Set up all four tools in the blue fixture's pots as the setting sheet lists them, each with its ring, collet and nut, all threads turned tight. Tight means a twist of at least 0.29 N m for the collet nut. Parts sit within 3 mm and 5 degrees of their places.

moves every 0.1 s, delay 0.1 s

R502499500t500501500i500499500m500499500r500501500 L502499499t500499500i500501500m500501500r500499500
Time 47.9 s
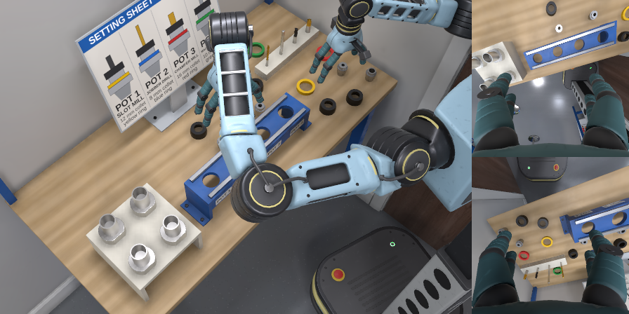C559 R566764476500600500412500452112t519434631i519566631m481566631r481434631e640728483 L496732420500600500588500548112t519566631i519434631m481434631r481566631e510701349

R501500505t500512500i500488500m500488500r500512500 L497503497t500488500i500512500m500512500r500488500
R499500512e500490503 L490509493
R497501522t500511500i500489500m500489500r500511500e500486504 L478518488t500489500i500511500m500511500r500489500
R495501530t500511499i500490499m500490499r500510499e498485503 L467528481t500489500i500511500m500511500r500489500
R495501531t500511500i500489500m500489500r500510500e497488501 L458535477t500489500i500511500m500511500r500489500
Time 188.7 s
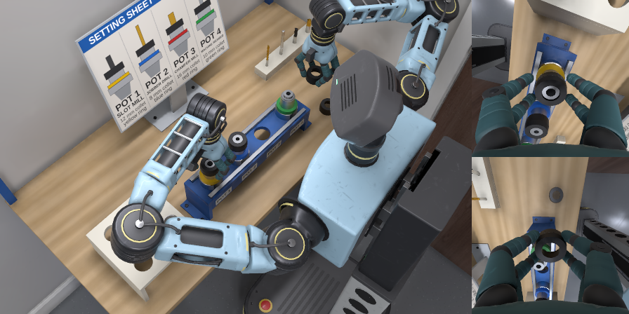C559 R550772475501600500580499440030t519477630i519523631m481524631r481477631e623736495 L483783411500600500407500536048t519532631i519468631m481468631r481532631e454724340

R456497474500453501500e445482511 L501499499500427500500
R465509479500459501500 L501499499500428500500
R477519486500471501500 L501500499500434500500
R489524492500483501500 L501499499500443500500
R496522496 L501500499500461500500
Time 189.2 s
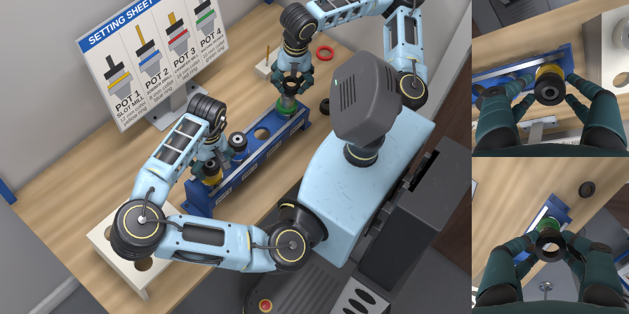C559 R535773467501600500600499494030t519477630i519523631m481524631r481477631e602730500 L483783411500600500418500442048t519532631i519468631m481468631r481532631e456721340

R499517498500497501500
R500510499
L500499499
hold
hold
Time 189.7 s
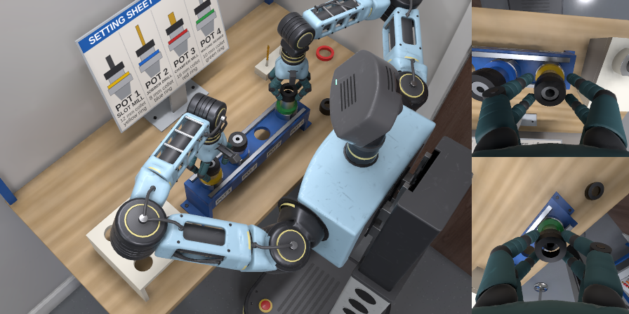C559 R534779466501600500600499498030t519477630i519523631m481524631r481477631e601732501 L483783411500600500436500423048t519532631i519468631m481468631r481532631e456720340

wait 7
R501500499500500501500
R501501499
R501502499
R501505499
R501506499
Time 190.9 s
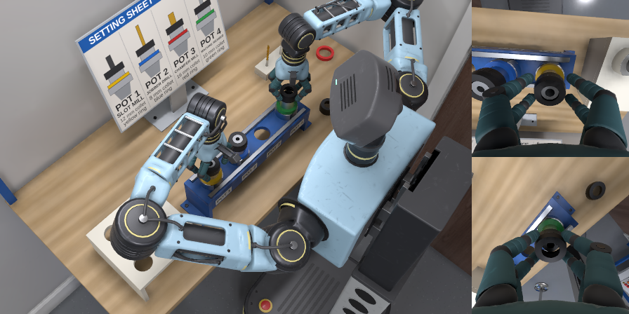C559 R534780466500600500600500498030t519477630i519523631m481524631r481477631e602733501 L483782411500600500436500423048t519532631i519468631m481468631r481532631e456720340

R501505499
Rt499510498i501483495m501482494r501516495
hold
hold
R500501499 Lt500495500i500505500m500505500r500495500
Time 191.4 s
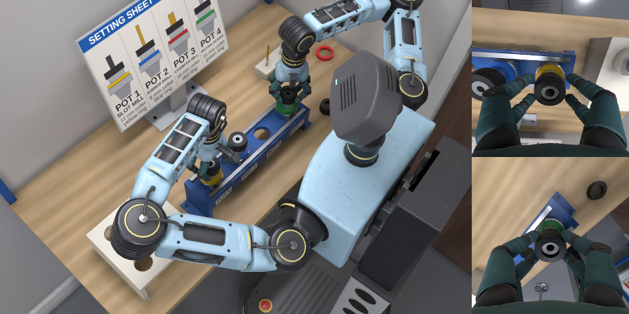C559 R534782466500600500600500498030t519477631i519523631m481524631r481477631e602733501 L483782411500600500436500423048t519532631i519468631m481468631r481532631e456720340

R500502499500503500500
R500501499500516500500 Li500505500m500505500r500495500
R500500499500533500500 Lt500496500i500505500m500505500r500495500
R500500499500550500500e500498500 L500500499501501500500t500496500i500505500m500506500r500495500
R500500499500563500500 Lt500496500i500505500r500495500
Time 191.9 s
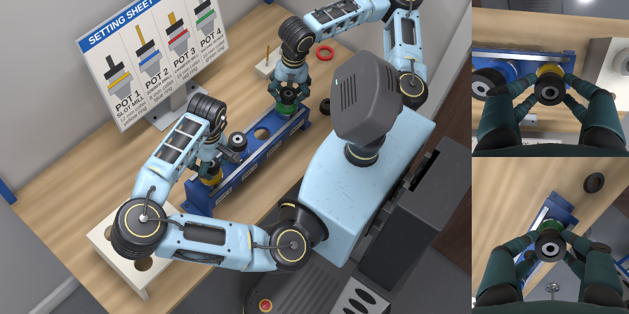C559 R534782466500600500597500477030t519477631i519523631m481524631r481477631e602734501 L483782411500600500436500423036t519526631i519473631m481474631r481527631e456720340

R500500499500570500500 Lt500496501i500500499m500500499r500500499
R500500499500573500500e499495499 L500500499500504500500t500499500i500504499m500505499r500496499
R500500499500573500500 L501500499500516500500t500495498i500511497m500512496r500489497
R500500499500574500500 L501500499500531500500t500494498i500513497m500515497r500487497
R500500499500574500500 L500500499500548500500m500513497r500487497
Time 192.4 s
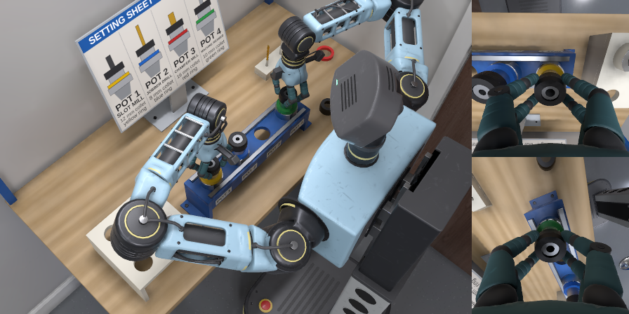C559 R534782466500600500537500407030t519477631i519523631m481524631r481477631e602732501 L483783411500600500429500430030t519523631i519476631m481476631r481525631e456720340

R500500499500574500500e499496500 L500500499500561500500m500512497e498506500
R500500499500574500500 L500500498500568500500t499493498i500512497m500513496r500485496
R500500499500574500500 L500500498500572500500t499492497i500513496m500515495r500484495
R500500499500574500500 L500500499500573500500t499491497i500515496m500516495r500483495
R500500499500574500500e499496499 L501499499500573500500
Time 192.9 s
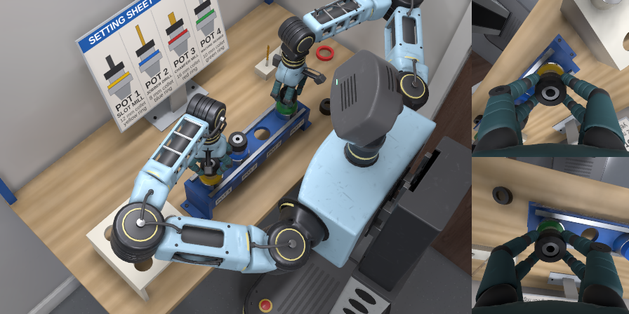C559 R534782466500600500439500420030t519477631i519523631m481524631r481477631e602731501 L483783411500600500400500508029t519522630i519477631m481477631r481524631e455723340

R500500499500574500500 L501499499500573500500
R500500499500574500500 L501499499500573501500e499505502
R500500499500574500500i501484494m501482494r501517494 L501500499500574501500
R500500499500574500500i501484495m501483495r501517495 L501499499500574500500
R500500499500574500500i501484495m501483495r501517495e499496499 L501499499500574500500
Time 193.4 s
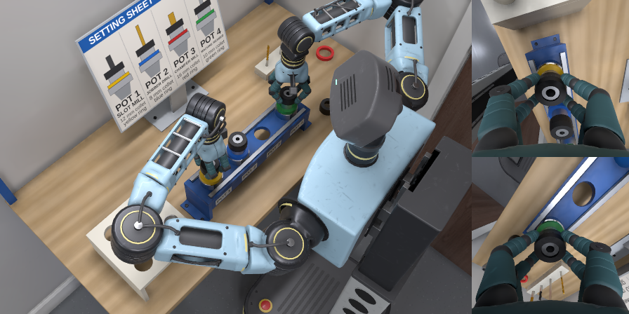C559 R534782466500600500401501511030t519476631i519523631m481524631r481477631e602730500 L483783411500600500455500589029t519522630i519477631m481477631r481524631e454726341

R500500499500574500500i501485495m501483494r501517494 L501500499500573500500
R500500499501574500500 L501499499501573500500e499505500
R500500499500574500500 L501499498501573500500
R500500499500574500500 L501499498500574500500
R500500499500574500500e500496499 L501499498500574500500
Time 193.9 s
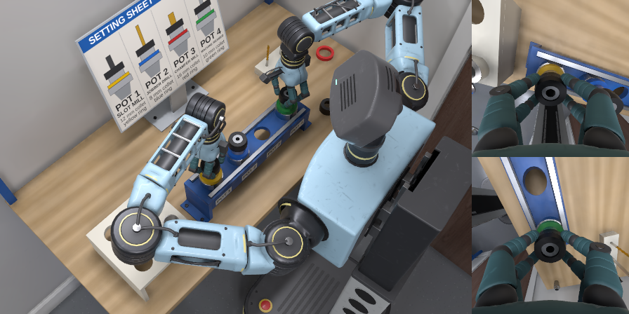C559 R534782466501600499458501591030t519476631i519523631m481524631r481477631e602729500 L483783411500600500552500585029t519522630i519477631m481477631r481524631e454729341

R500500499501574500500 L501499498500574500500
R500500499501573500500 L501499498500574500500e499504500
R500499499501568500500i501485495m501483495r501517495 L501499498500573500500
R500500499500558500500i501485495m501483495r501517495 L501500498500573500500
R500500499500540500500i501485495m501483495r501517495 L501500498500573499500
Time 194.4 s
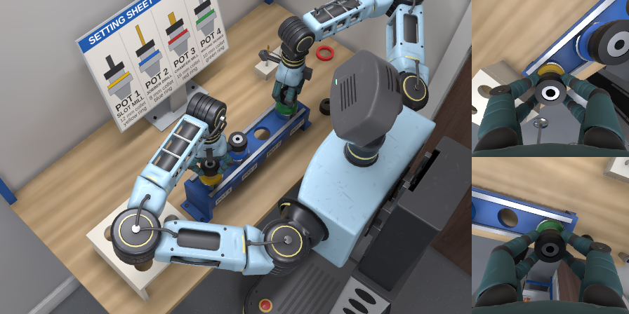C559 R534782467500600500553500585030t519476631i519523631m481524631r481477631e603727500 L483783412500600500600500500029t519522630i519477631m481477631r481524631e453731342

Ri501485495m501482495r501517495 L501499498500574499500
Ri501484495m501482495r501517495 L501499498500574500500e500503501
Ri501484495m501482494r501517494 L501499498500574500500
L501499498500573500500
L500499498500572500500
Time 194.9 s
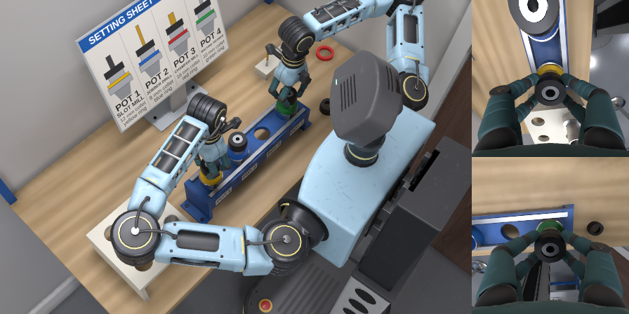C559 R534782466500600499574500568030t519476631i519523631m481524631r481477631e603727500 L483783412500600500552500415029t519522630i519477631m481477631r481524631e453733342

Ri501484495m501482495r501517495 L500500498500567500500
Ri501484495m501482495r501517495 L500500498499558500500
Ri501484495m501482495r501517495 L500499498499539500500
Ri501484495m501482494r501517494 L500499498499521500500
hold
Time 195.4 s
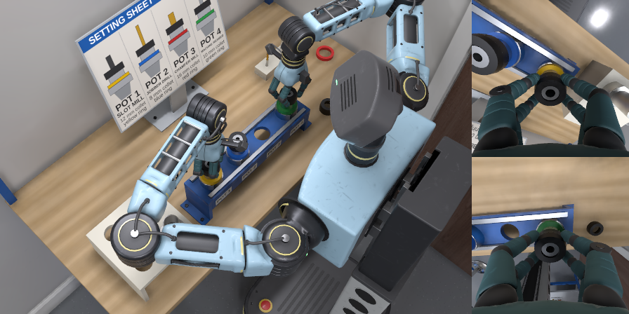C559 R534782467500600499574500568030t519476631i519523631m481524631r481477631e603728500 L483783411500600500475500403029t519522630i519477631m481477631r481524631e453736342

hold
hold
Rt499511497i501484495m501482494r501517494 L500499498500500500500
Ri501484495m501482494r501517494
Ri501484495m501482494r501517494
R500499499i501484495m501482494r501517494
Ri501484495m501482494r501517494
Ri501484495m501482494r501517494
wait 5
R500500499t500508498i501489497m501487497r501512497 Lt499494499i500511497m500512497r500489497
R500500499500497500500t500502499i500497499m500496499r500503499 L500499498500496500500t500498499i500503499m500503499r500497499
R500500499500484500500t500499500i500501500m500501500r500499500 L500499498500483500500t500501500i500499500m500499500r500501500
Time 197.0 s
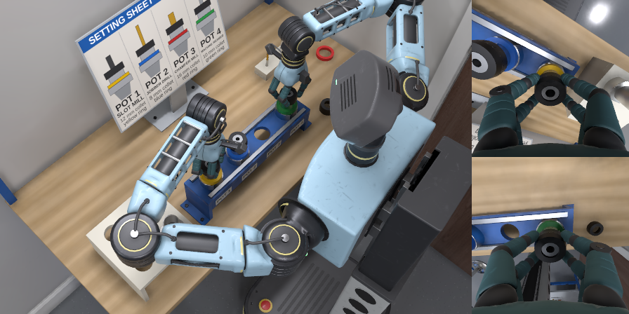C559 R534782467500600499574500568030t519476631i519523631m481524631r481477631e603728500 L483783411500600500471500404029t519522630i519477631m481477631r481524631e453736342

R500500499500468500500t500497500i500503500m500503500r500497500 L500500498500467500500t500504500i500497500m500497500r500503500
R500500499500450500500t500495500i500505500m500505500r500495500 L500500499500450500500t500506500i500495500m500495500r500505500
R501500499500437500500t500492500i500508500m500508500r500492500 L500500499500438500500t500509501i500492500m500493500r500508500
R501500499500430500500t500494500m500506500r500492500e499502500 L500500499500431500500t499506501i500493500r500506500e500493500
R501500499500428500500t500497500i500504500m500503500r500496500 L501499499500428500500i500496500m500497500r500503500
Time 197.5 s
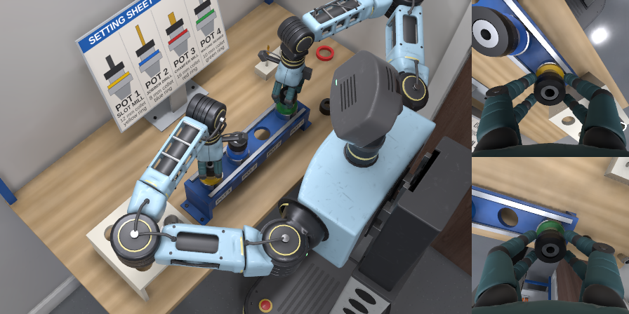C559 R534783466500600499535500594042t519471631i519529631m481529631r481471631e603729500 L483783411500600500517500401041t519529631i519471631m481471631r481529631e453736342

R501499499500427501500i500501500r500499500 L501499499500427500500i500499500
R501499499500426501500r500501500 L501499499500427500500
R500499499500426500500e499502501 L501500499500427500500
R500500499500426500500 L501499499500426500500
R500500499500427500500 L501499499500426500500
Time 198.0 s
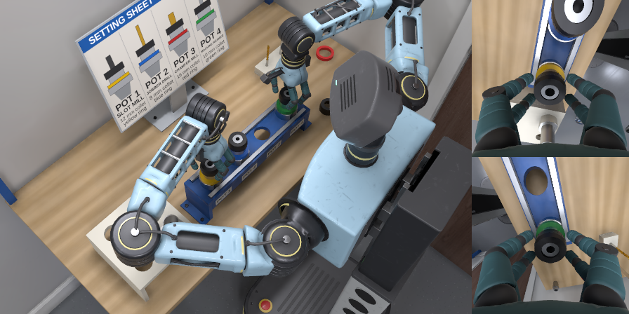C559 R534783466500600500439500579048t519468631i519532631m481532631r481467631e603730500 L483783411500600499592500462048t518532631i519467631m481468631r481532631e453734341

R501500499500427500500 L500499499500426500500e501493499
R501500499500427500500 L500500499500427500500
R501499500500426500500e499501500 L501500499500427500500
R500499499500426500500 L501500499500427501500
R500499499500426500500 L501500499500427501500
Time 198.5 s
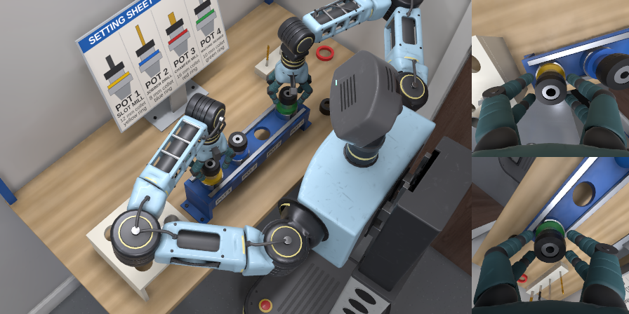C559 R534783466500600500401500490048t519468631i519532631m481532631r481468631e602731501 L483783411501600500581500559048t518532631i519467631m481468631r481532631e453731341

R500500499500426500500 L501499499500427500500e502492501
R501500499500426500500 L501499500500427500500
R501499499501426500500e498501500 L500499499500426500500
R501500499501427500500 L500499499500426500500
R501499499501427500500 L500500499500426500500
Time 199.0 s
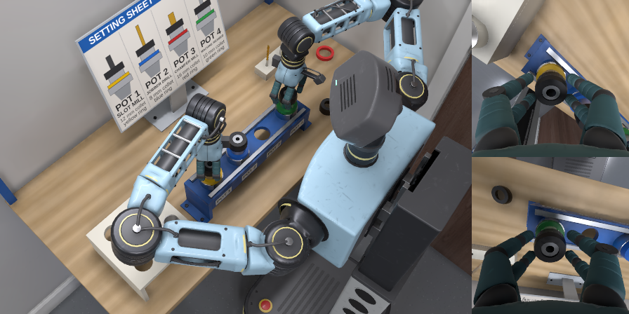C559 R534783466500600500458500409048t519468631i519532631m481532631r481468631e602732501 L483783411500600500492500600048t518532631i519467631m481468631r481532631e454729341

R501499499500427500500 L501500499500427500500
R501499499500426500500e500501500 L501500500500427500500e502491501
R500500500500426500500 L501499500500427500500
R500500500500426500500 L501499499500427500500
R500500499500426500500 L500499499500427500500
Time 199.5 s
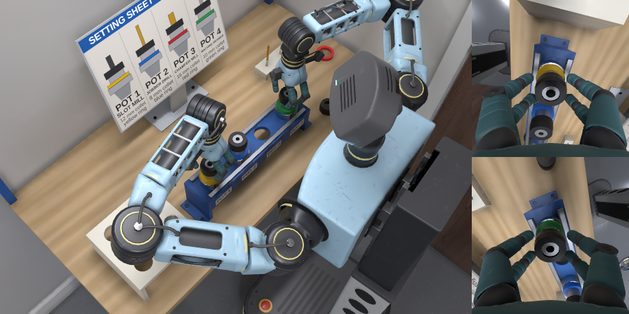C559 R534783466500600500556500417048t519468631i519532631m481532631r481468631e602733501 L483783411500600500411500545048t518532631i519467631m481468631r481532631e454726340

R501499499500426500500e501502501 L500500499500427500500
R501500499500428500500 L500500499500428500500
R501499499500433501500 L501499499500433500500
R501500499500443501500 L501500499500442500500
R501499499500461501500 L501499499500461500500e502494500
